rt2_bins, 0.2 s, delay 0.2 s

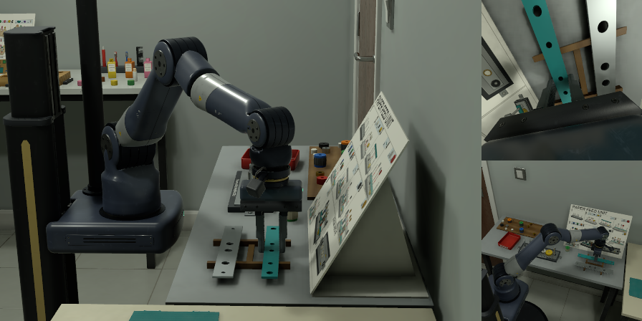R 422 -490 24, 0 0 -100, -100 1 0, 27. Base. Camera 464 -1880 570, -7 96 -27, 100 6 -2

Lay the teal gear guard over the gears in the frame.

0 128 130 147 128 128 123 255 128 128 128
